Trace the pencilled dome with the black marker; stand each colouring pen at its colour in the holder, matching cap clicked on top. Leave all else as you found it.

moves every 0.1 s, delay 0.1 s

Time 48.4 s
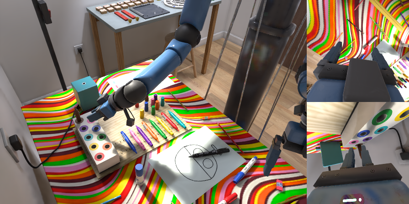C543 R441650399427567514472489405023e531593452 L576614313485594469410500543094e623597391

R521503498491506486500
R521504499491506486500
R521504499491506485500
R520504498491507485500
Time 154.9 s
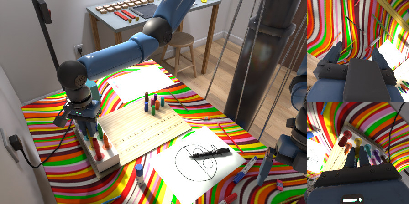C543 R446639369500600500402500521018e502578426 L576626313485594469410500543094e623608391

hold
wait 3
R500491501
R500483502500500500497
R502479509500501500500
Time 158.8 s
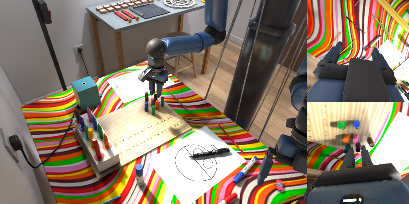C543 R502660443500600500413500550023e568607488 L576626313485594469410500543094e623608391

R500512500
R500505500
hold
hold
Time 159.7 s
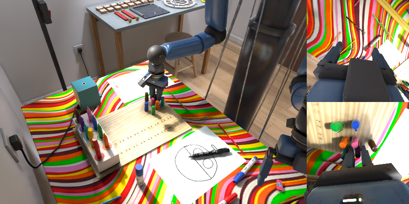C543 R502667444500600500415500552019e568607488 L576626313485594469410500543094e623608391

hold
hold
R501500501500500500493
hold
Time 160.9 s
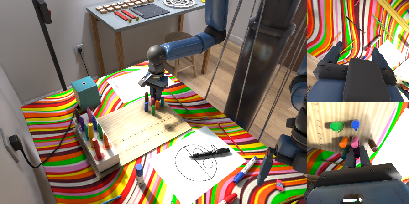C543 R502667444500600500415500552018e568607488 L576626313485594469410500543094e623608391

hold
hold
hold
R500500500500500500510
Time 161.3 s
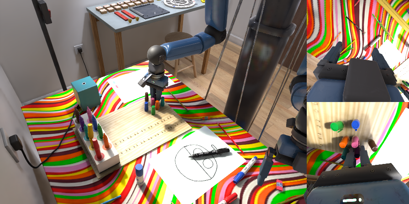C543 R502667444500600500415500552018e568607488 L576626313485594469410500543094e623608391

R500500500500500500506
hold
hold
hold
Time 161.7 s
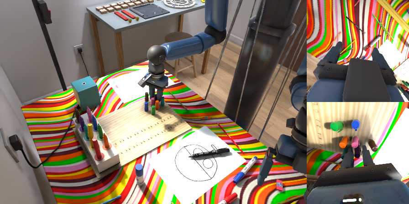C543 R502667444500600500415500552028e568607488 L576626313485594469410500543094e623608391

hold
hold
hold
hold
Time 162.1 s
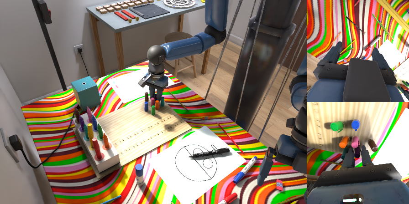C543 R502667444500600500415500552024e568607488 L576626313485594469410500543094e623608391

R500488500
R500477500
R500479501500495500500
R500487501500490500500
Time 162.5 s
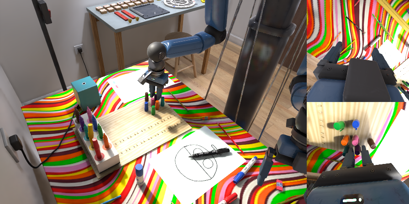C543 R502662444500600500415500552024e568607488 L576626313485594469410500543094e623608391

R501493501500487499500
R500497501500484499500
R500499501500483500500
R500499501500483500500
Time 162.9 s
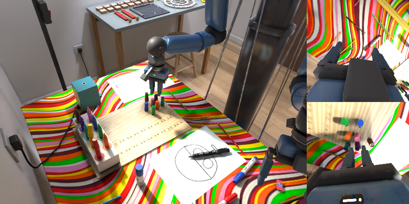C543 R502659444500600500406500534024e568607488 L576626313485594469410500543094e623608391

R500498501500483500500
R500498501500483500500
R500499501500483500500
R500499501500483500500
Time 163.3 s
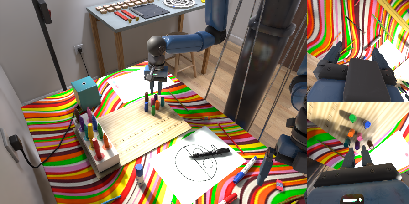C543 R502658444500600500401500512024e568607488 L576626313485594469410500543094e623608391

R500499501500483500500
R500499501500483500500
R501499501500483500500
R501499501500485500500
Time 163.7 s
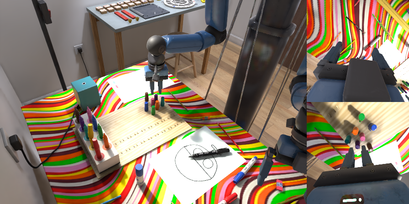C543 R502658445500600500401500485024e569607488 L576626313485594469410500543094e623608391

R500499500500492500500
R500499500500498500500
hold
R500500500
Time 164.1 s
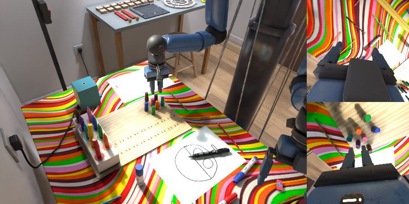C543 R502657445500600500405500468024e569607488 L576626313485594469410500543094e623608391

R500502500
R499509500500502500500
R499518501500503500500
R499521501500502500500
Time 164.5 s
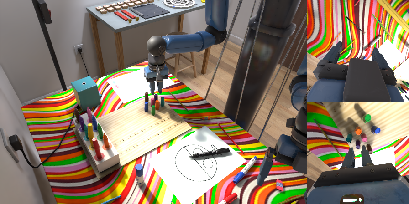C543 R502659445500600500405500469024e569607488 L576626313485594469410500543094e623608391

R500518500
R500511500
R500505500
R500502500
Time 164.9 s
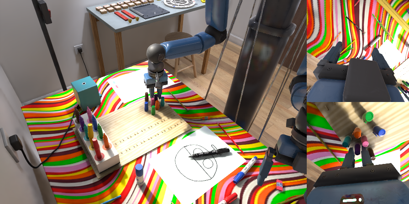C543 R501667445500600500404500471024e569607488 L576626313485594469410500543094e623608391

hold
hold
R500499500500501500489
hold
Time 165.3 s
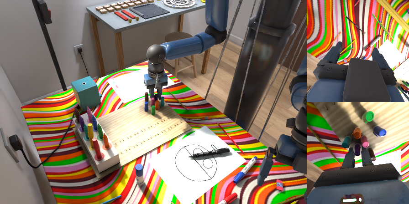C543 R501667445500600500404500471024e569607488 L576626313485594469410500543094e623608391

R500500500
hold
hold
hold
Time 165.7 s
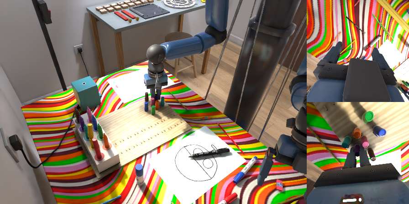C543 R501667445500600500404500472015e569607488 L576626313485594469410500543094e623608391

R500500500500500500496
hold
hold
R500506500
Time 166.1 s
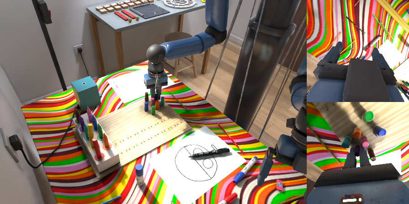C543 R501667445500600500404500472015e569607488 L576626313485594469410500543094e623608391

R500509500500500500490
R500495501
R499478500
R493465496500501500500
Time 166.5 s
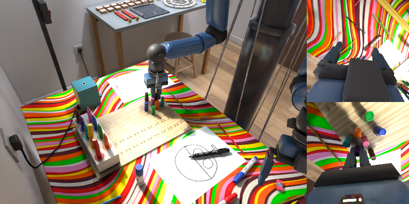C543 R502667445500600500404500472015e569607488 L576626314485594469410500543094e623608391

R486463492500502500500
R473470485500503500500
R461479478500503500500
R455484475500503500500
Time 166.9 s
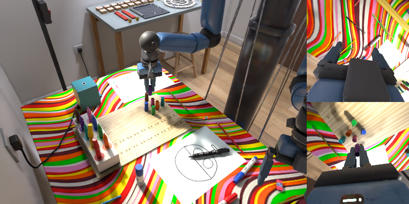C543 R492651440500600500403500475015e561609483 L576625314485594469410500543094e623608391

R454485474500503500500
R457484472500503500500
R461483469500504500500
R466483464500506501500
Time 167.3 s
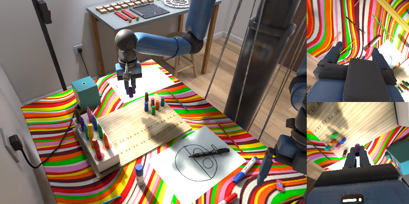C543 R473644428500600500402501480015e540609470 L576626313485594469410500543094e623608391

R470482460500507501500
R472482458500507500500
R473483457500507500500
R477483455499508500500
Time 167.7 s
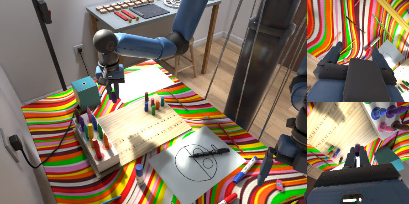C543 R459637411500600501400501490015e523603456 L576626313485594469410500543094e623608391

R483483453499510501500
R489483451499510501500
R493483450499510500500
R493484450500511500500
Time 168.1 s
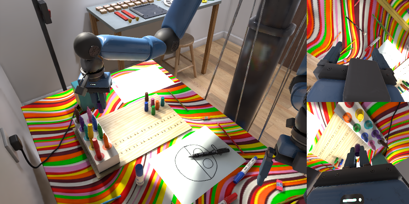C543 R452630392500600500400500503015e511593442 L576626313485594469410500543094e623608391

R493486451500511501500
R493490462499508501500
R494495474499505500500
R496498488499503500500
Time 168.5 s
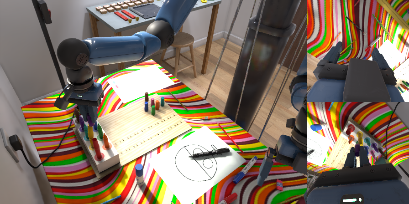C543 R449624371500600500402500519015e504581428 L576626313485594469410500543094e623608391

R499499497
R500500501500500500500
hold
hold
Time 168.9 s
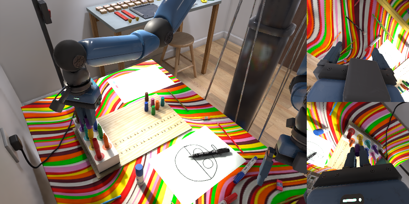C543 R448624369500600500402500521015e503578426 L576626314485594469410500543094e623608391

R499502505
R498504511
R497504513
R497504511
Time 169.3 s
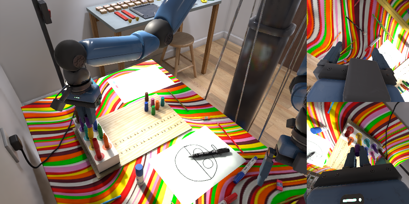C543 R448625371500600500402500521015e503579427 L576626313485594469410500543094e623608391

R498505507
R500506502
R500504498
R499505496501500500500
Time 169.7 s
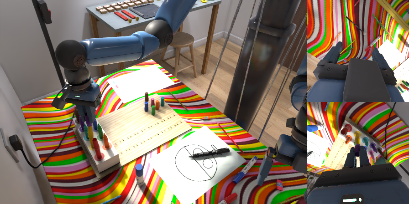C543 R447627374500600500402500521015e503581429 L576625314485594469410500543094e623608391

R499507496502500499500
R500510498502500499500
R500514499503500499500
R500517499504500499500
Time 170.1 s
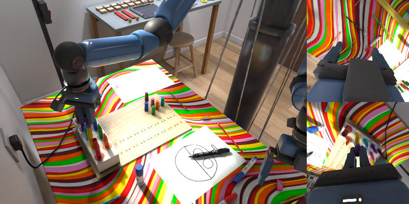C543 R447627372500600501402500521015e502579428 L576625314485594469410500543094e623608391

R500521499
R500523499503500499500
R500524498
R500524498504500498500
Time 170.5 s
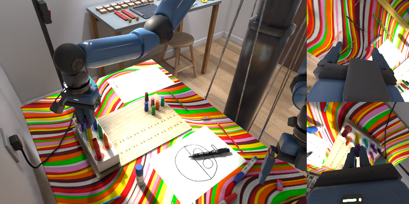C543 R446627372499600503402499521015e501577426 L577625314485594469410500543094e623608391

R500524497
R500524497504500498500
R500524497504500498500
R500525497504500498500
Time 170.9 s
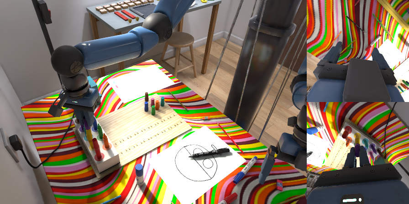C543 R446627370500600506402498521015e500574424 L577625314485594469410500543094e623608391

R500525499504500497500
R500525500
R501525501
R501525500
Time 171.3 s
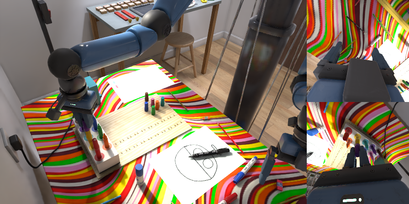C543 R446627368500600508402499521015e499571422 L577625314485594469410500543094e623608391

R501525501
hold
hold
R500517502501500499500
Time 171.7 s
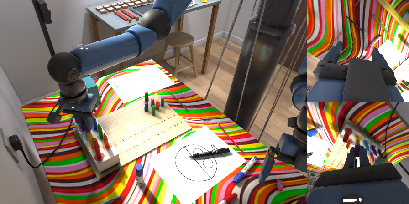C543 R446629368501600509402499521015e499570421 L577625314485594469410500543094e623608391

R498503500 L498501499
R499503500500500500500
hold
hold
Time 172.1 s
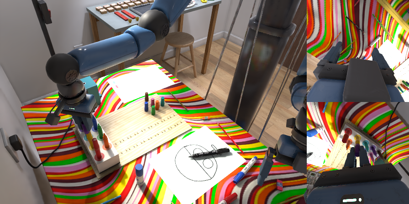C543 R445629368502600509402500521015e499570421 L576626314485594469410500543094e623608391

hold
hold
R501506504498500501500
R502508508495500501500
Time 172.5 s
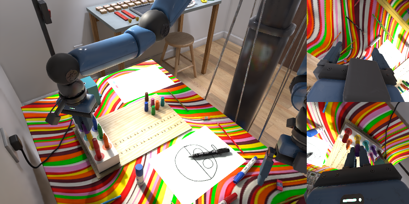C543 R445629368502600509402500521015e499570421 L576626314485594469410500543094e623608391

R502506510494500501500
R502504509495500501500
R501497506
R500491502
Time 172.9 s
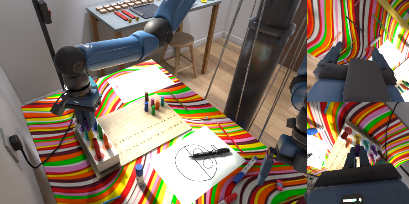C543 R446629371499600500402499521015e502579427 L576626314485594469410500543094e623608391

R500491499
R501495500
hold
hold
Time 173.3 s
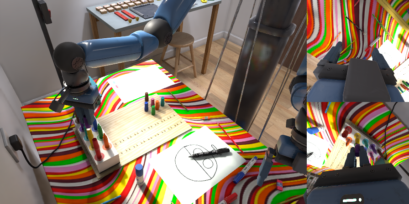C543 R446627372499600501402499521015e502579427 L576626313485594469410500543094e623608391

hold
hold
hold
hold
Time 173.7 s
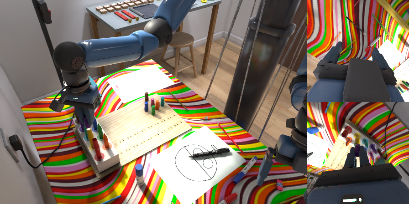C543 R446627372500600501402499521015e502579428 L576626313485594469410500543094e623608391

hold
hold
hold
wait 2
R504501498498500496500
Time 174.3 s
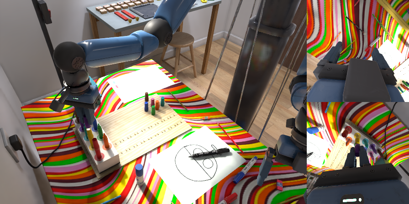C543 R446627372499600501402499521015e502579428 L576626313485594469410500543094e623608391

R506503496497500492500
R504506497498500494500
R502509499
R501508500
